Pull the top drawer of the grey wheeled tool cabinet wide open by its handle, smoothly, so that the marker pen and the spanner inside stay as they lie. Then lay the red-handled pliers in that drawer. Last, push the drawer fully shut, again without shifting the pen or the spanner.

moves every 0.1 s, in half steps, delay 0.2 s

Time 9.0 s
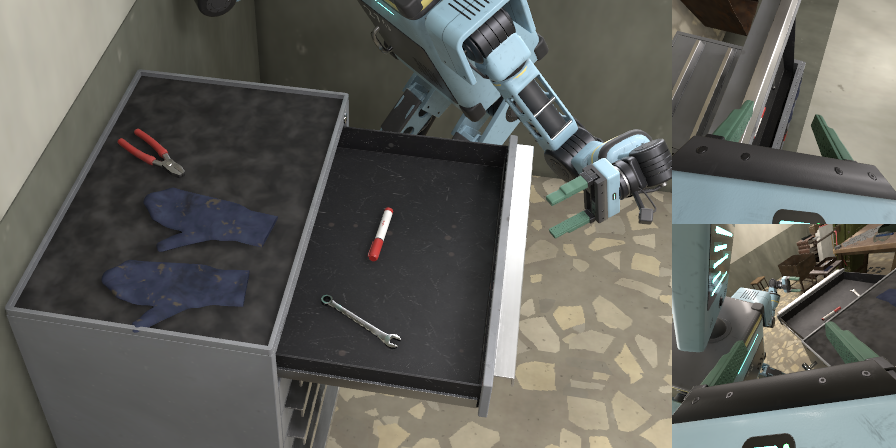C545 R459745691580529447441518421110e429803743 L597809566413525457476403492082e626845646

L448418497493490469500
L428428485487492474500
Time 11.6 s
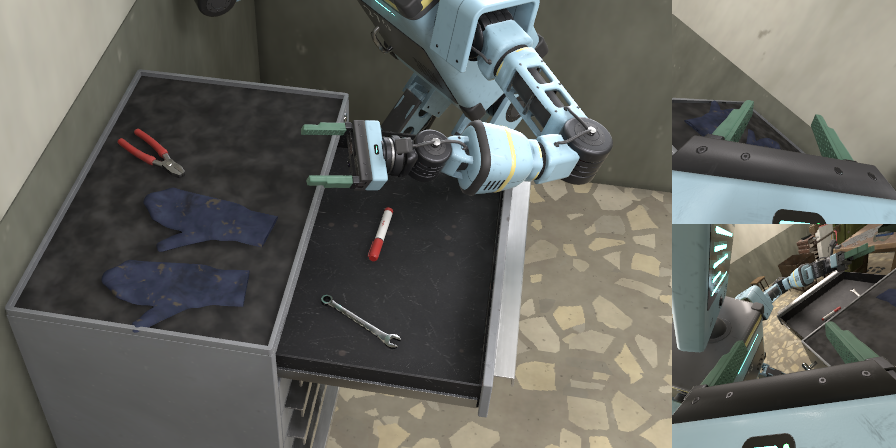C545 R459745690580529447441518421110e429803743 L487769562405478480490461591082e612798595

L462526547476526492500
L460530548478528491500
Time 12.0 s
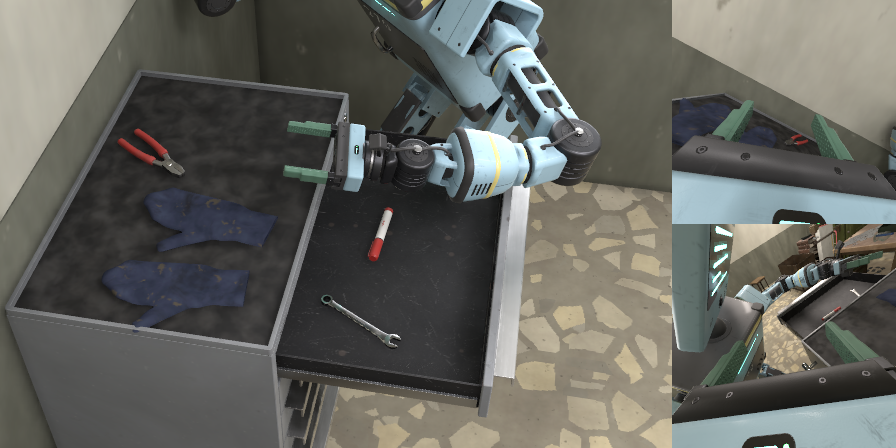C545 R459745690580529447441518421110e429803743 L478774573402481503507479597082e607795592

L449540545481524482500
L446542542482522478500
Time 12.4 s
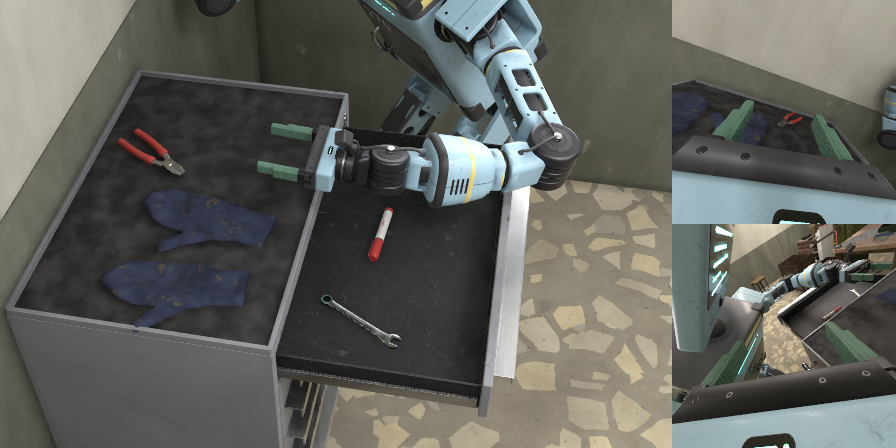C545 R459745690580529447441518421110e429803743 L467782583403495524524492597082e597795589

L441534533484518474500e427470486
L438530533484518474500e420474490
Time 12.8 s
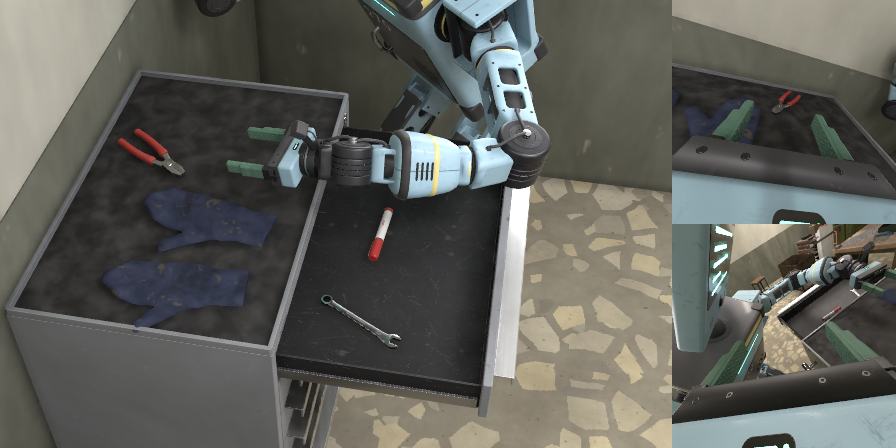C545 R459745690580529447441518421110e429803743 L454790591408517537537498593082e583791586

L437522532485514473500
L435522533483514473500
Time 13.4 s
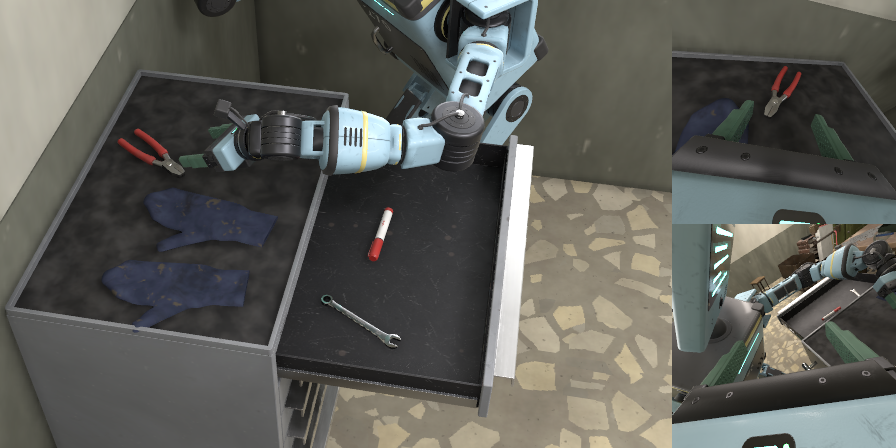C545 R459745690580529447441518421110e429803743 L434797601426549545553500585082e553782588

L467510517488506484500
L474508513492506488500
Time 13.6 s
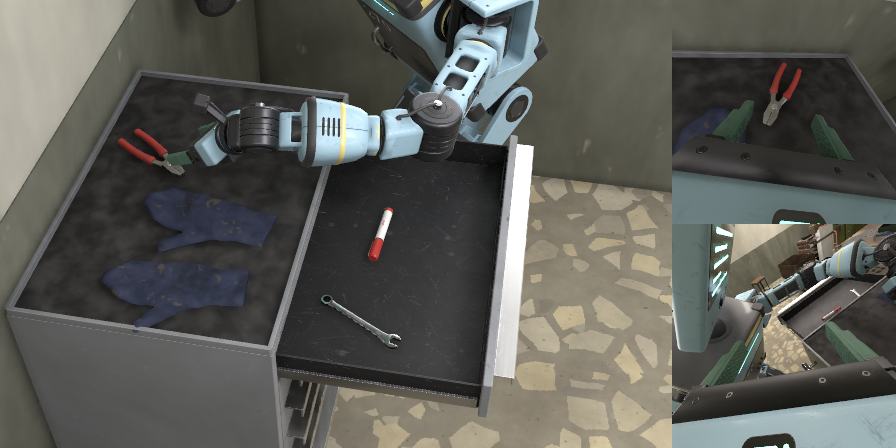C545 R459745690580529447441518421110e429803743 L428799604432557546556500583082e543780591

L481506509495504491500
L491502505
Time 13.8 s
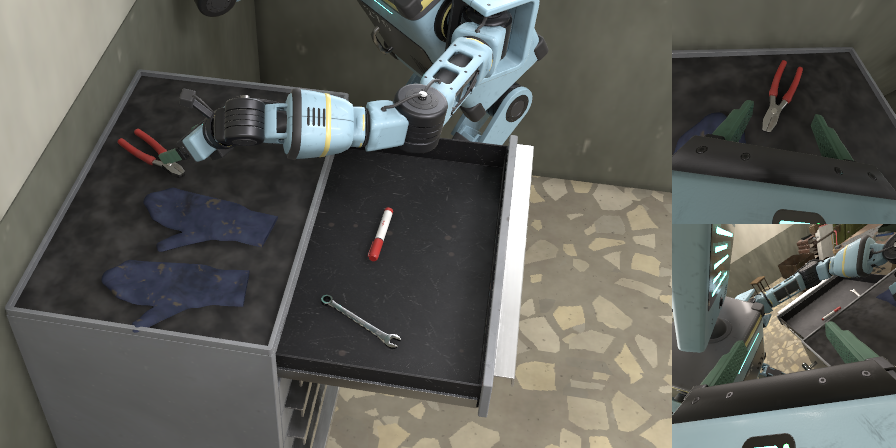C545 R459745690580529447441518421110e429803743 L425800606437563545558500581082e537777594

hold
hold
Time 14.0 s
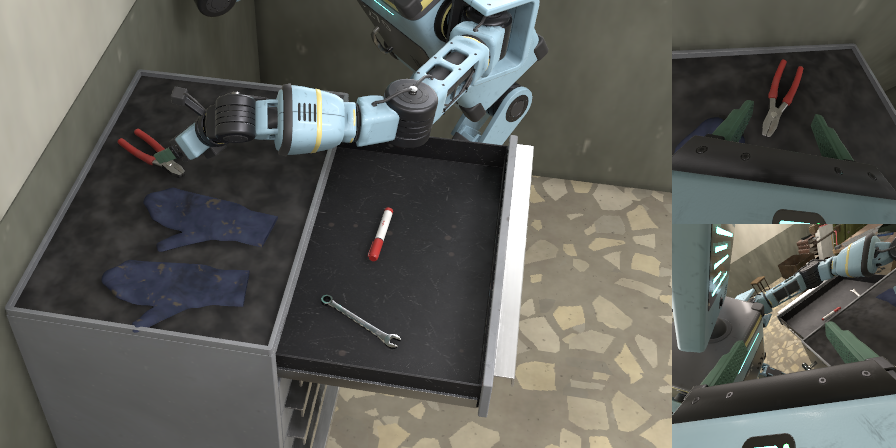C545 R459745690580529447441518421110e429803743 L423800607439565545559500581082e533776597

L501500499500502500500
hold
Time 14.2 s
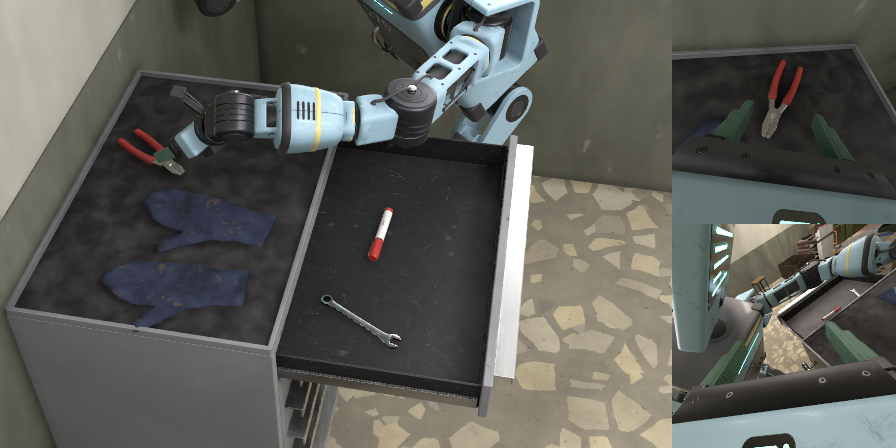C545 R459745690580529447441518421110e429803743 L423800607439565545559500581082e532776597

L499502501500500500500
hold
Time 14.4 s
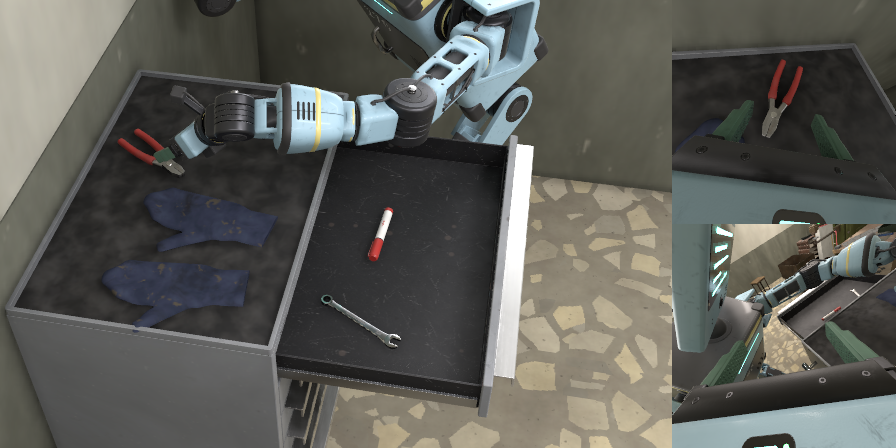C545 R459745690580529447441518421110e429803743 L423800607439565546560500580082e532776597

L500500500
L497500500
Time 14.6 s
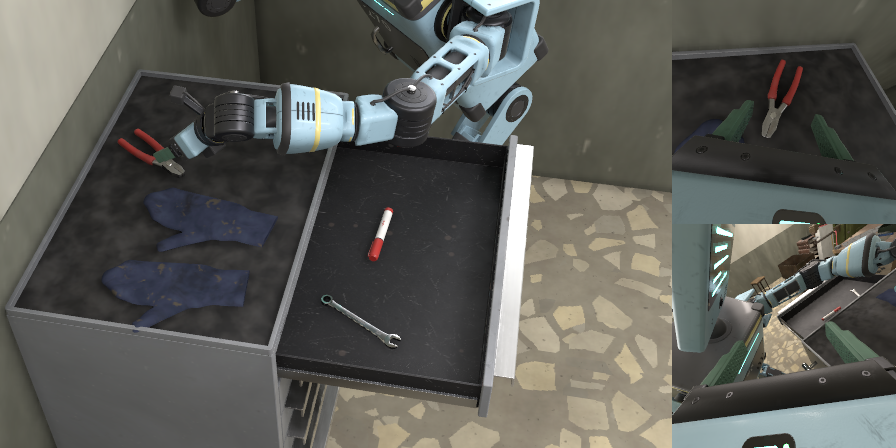C545 R459745690580529447441518421110e429803743 L423800607439565545560500580082e532776597

L484504507
L470508517500498500500
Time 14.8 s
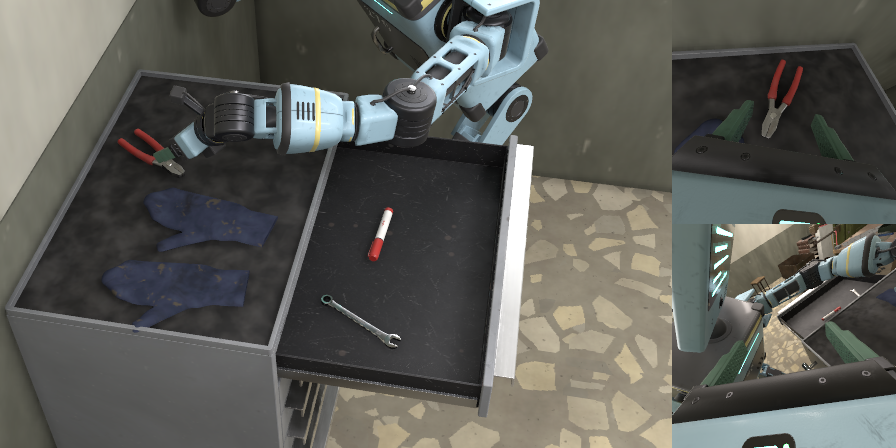C545 R459745690580529447441518421110e429803743 L423800607439565545559500580082e532776597

L458514525500496500500
L454518527500496500500
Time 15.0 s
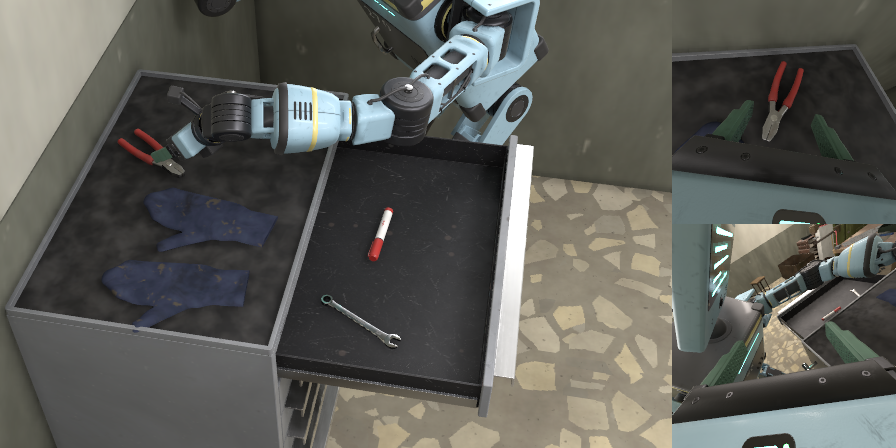C545 R459745690580529447441518421110e429803743 L421801608439565545559500580082e531776598

L454526527500496500500
L460530524
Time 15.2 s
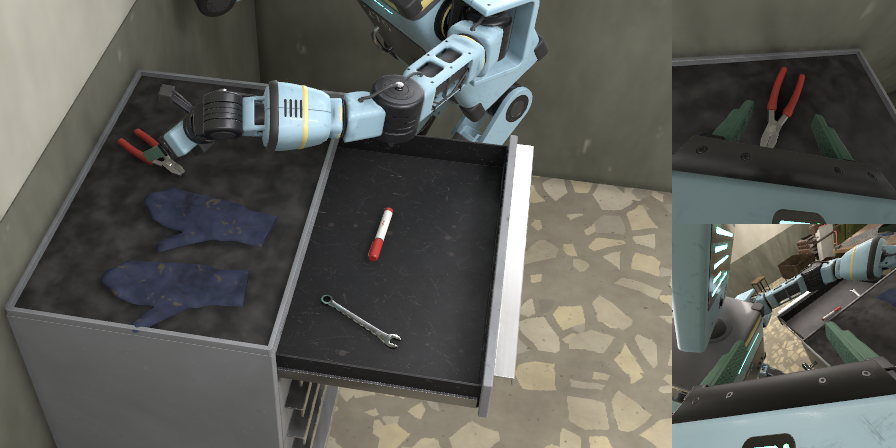C545 R459745690580529447441518421110e429803743 L418802610438565545558500581082e527777600

L471534519
L480532513
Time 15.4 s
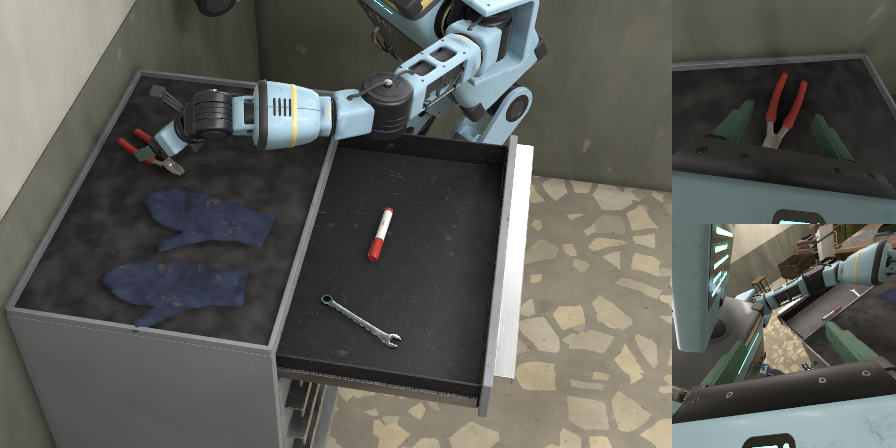C545 R459745690580529447441518421110e429803743 L413804613438565544557499582082e522778604

L487524507
L493516504
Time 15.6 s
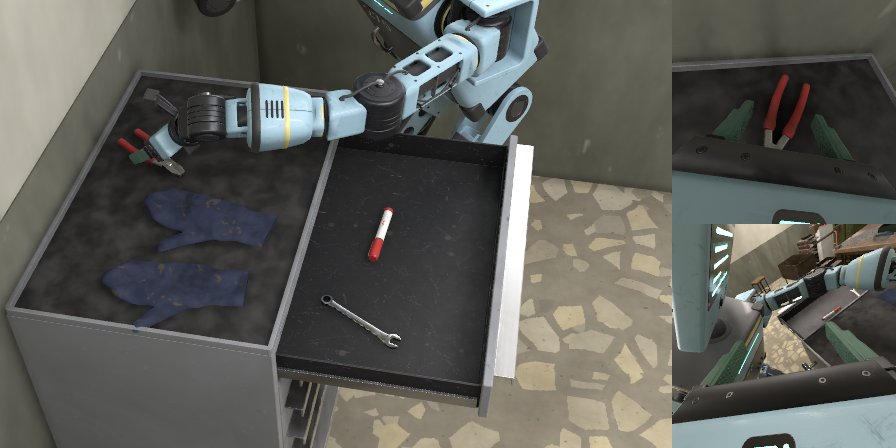C545 R459745690580529447441518421110e429803743 L409809616438565544557499582082e519780606

L497510503
hold
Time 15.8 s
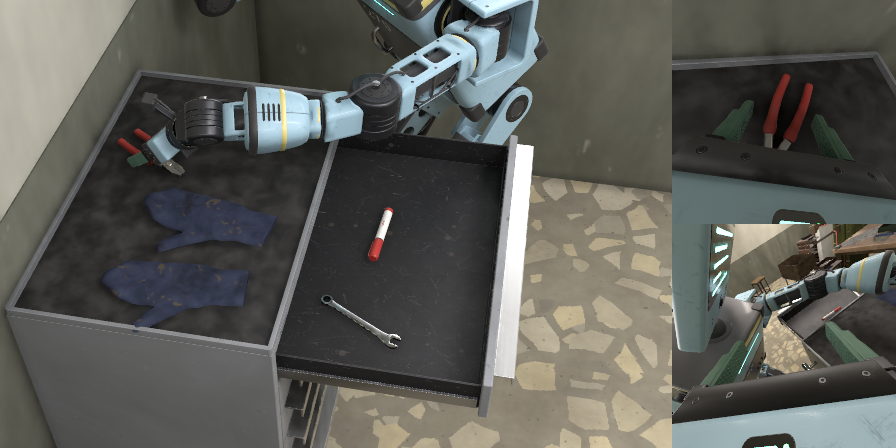C545 R459745690580529447441518421110e429803743 L408811616438565544557499582082e518781608

hold
hold
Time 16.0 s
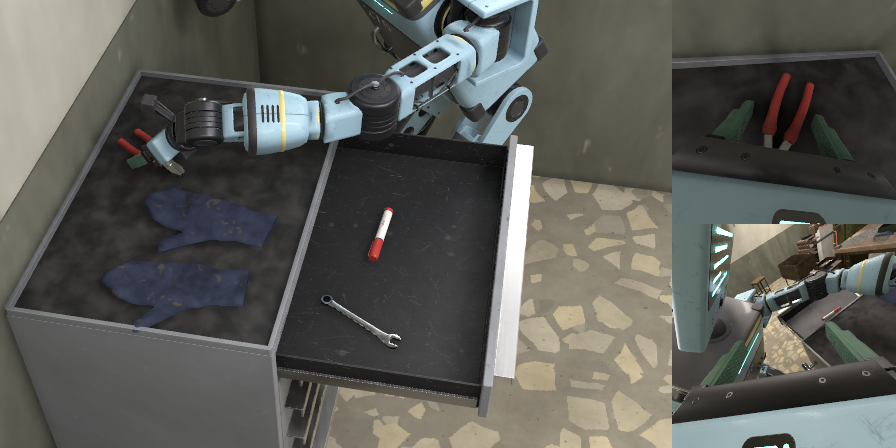C545 R459745690580529447441518421110e429803743 L407812617438565544557499582082e517782608

L500498500499500501460
L500500500499500501460
L500500500500500500460
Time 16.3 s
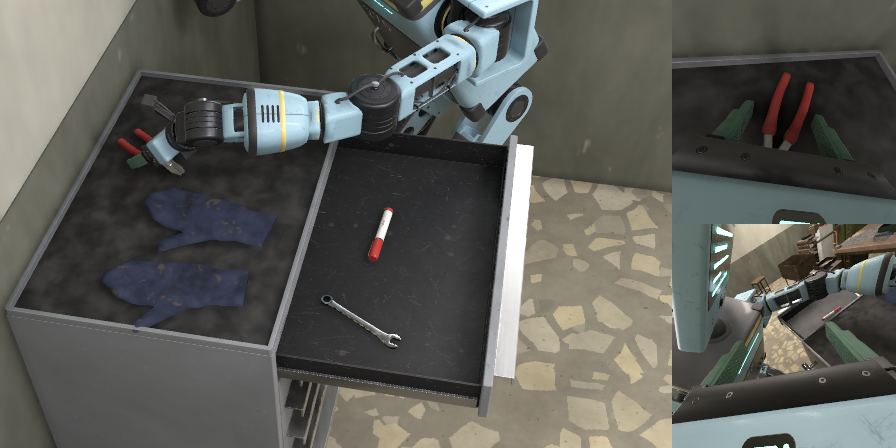C545 R459745690580529447441518421110e429803743 L407812617438565544557500582082e517782608

L500500500501500499460
L499500499500500500460
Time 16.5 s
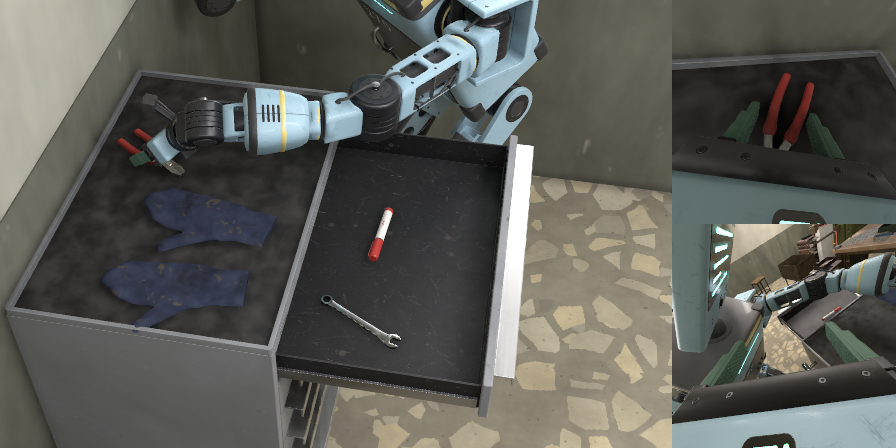C545 R459745690580529447441518421110e429803743 L407812617437565543557500582059e518782608

L500500500500500500490
L500500500500500500490
